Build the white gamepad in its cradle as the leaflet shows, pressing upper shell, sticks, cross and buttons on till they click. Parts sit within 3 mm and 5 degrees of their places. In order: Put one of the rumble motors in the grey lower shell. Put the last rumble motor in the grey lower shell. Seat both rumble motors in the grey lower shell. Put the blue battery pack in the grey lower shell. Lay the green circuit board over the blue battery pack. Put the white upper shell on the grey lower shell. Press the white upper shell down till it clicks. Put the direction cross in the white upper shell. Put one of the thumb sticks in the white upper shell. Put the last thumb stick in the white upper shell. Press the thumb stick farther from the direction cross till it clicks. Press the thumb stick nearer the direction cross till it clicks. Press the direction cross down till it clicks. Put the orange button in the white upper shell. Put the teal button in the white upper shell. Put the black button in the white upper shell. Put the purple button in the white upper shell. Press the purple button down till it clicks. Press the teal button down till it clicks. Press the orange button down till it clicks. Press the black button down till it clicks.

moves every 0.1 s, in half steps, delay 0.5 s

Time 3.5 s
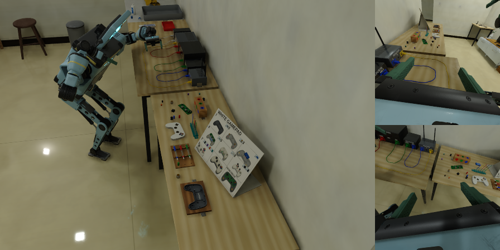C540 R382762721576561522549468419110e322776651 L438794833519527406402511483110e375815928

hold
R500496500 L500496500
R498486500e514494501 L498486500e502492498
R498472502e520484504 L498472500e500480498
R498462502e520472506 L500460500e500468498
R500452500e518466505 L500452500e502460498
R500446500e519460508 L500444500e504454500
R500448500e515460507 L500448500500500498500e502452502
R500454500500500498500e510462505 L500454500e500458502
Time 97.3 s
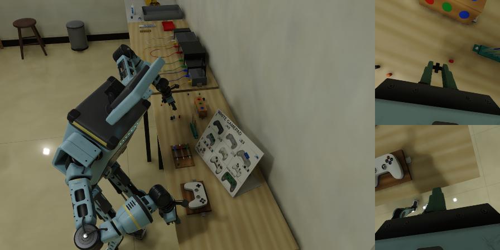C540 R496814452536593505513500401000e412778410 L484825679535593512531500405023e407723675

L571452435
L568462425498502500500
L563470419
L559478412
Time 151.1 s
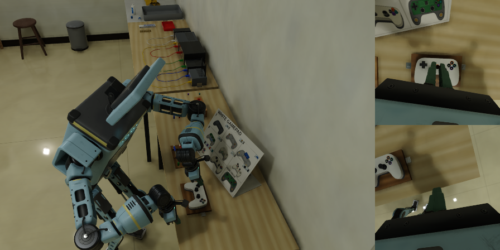C540 R496814452535593505513500401000e412779410 L525822507538592500499501400009e515762581

hold
hold
hold
hold
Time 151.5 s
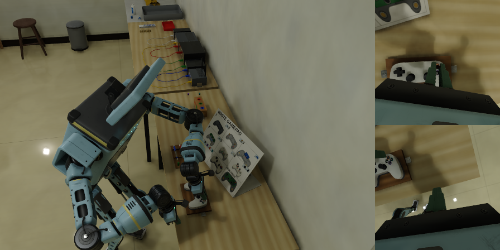C540 R496814452536593505513500401000e412779410 L528831498538592498493501400009e513767575

hold
L500502498
hold
L500502500
L500502500
L500504500
L500506500
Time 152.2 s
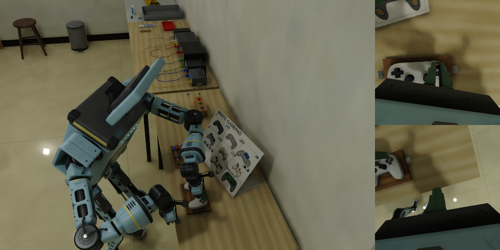C540 R496814452536593505513500401000e412779410 L528832498538592497493500400009e513767575

L500508500
L500508500
L500506500
hold
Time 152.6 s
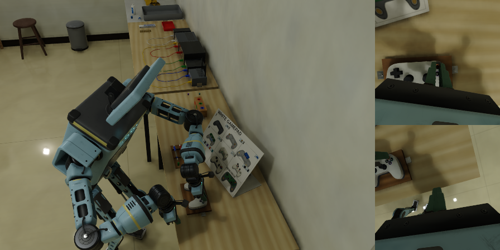C540 R496814452536593505513500401000e412779410 L528832498538592497493500400009e513767575

hold
L500500500500500500514
hold
hold
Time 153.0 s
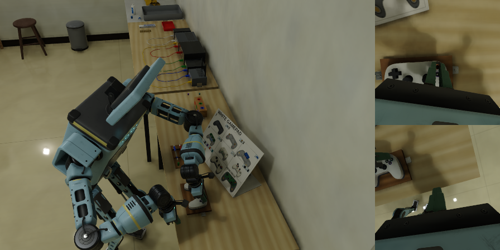C540 R496814452536593505513500401000e412779410 L528834498538592497493500400009e512768575

L500498500
L500486500
L500472506e506478506
L500454528500498500500
L500440552500494500500
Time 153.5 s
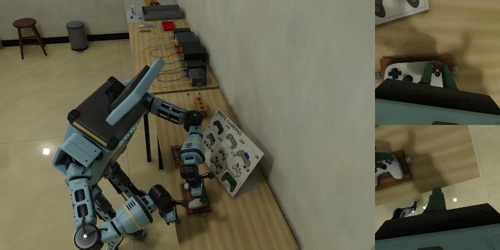C540 R496814452536593505513500401000e412779410 L528834498538592497493500400023e512768575

L500438572500490500500
L501438586500488500500
L501440592500488500500
L499440592500488500500
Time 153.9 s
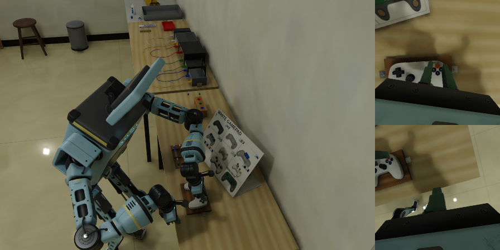C540 R496814452536593505513500401000e412778410 L528828501538592498494500400023e514764578

L499444594502488500500e504464583
L500448596502488500500e497466584
L500458602502486500500e493476594
L502468606500486500500e484484595
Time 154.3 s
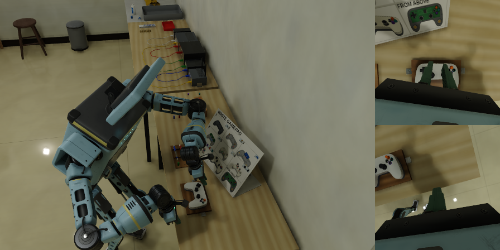C540 R496814452536593505513500401000e412778410 L528814519539592500502499400023e518757594

L501480608500486500500e478494601
L501488608502486500500e470492598
L499498610502486500500
L499498608500486500500
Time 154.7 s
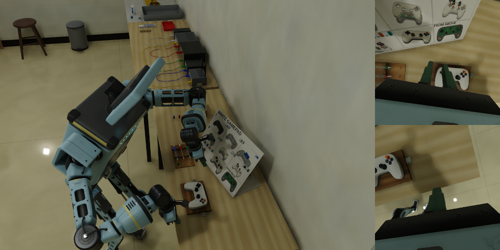C540 R496814452536593505513500401000e412778410 L528803540539592504511500401023e517750614

L499504610502486500500
L501500610502486500500
L501500610500486500500
L499500608500488500500
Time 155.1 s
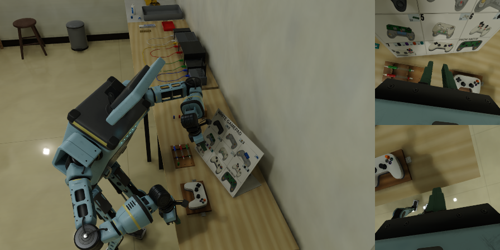C540 R496814452536593505513500401000e412778410 L528799564539592508521499402023e511749636

L499500610502488498500
L501500610502486498500
L501500610502486500500
L499500610500486500500
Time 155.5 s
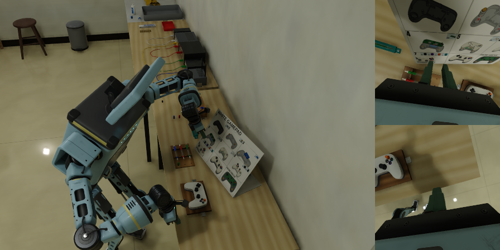C540 R496814452536593505513500401000e412778410 L528800588538592512532500405023e497751658

L499500610500486500500e406506549
L499500608502486498500e413512537
L499498610502486498500e415512529
L499498610500486500500
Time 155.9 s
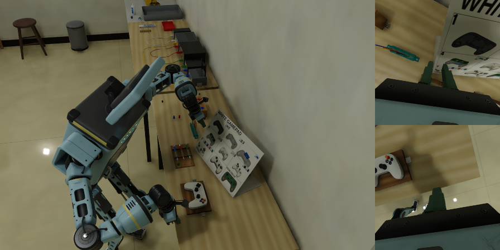C540 R496814452536593505513500401000e412778410 L528800612537592516541500409023e477752674

L499500610500486500500
L499502610502486500500
L499500610502486498500e441504507
L499498610500486498500e452508504
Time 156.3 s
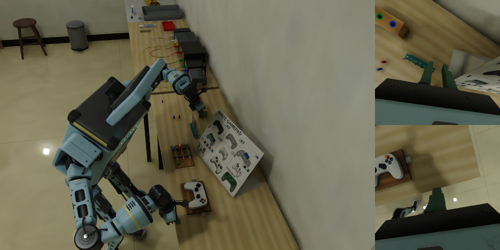C540 R496814452535593505513500401000e412779410 L527800634535591520549500413023e462753681

L499498610500486498500e458508503
L499502608502488498500e472502500
L497510608502488500500e476504500
L499512608500486500500e482502501
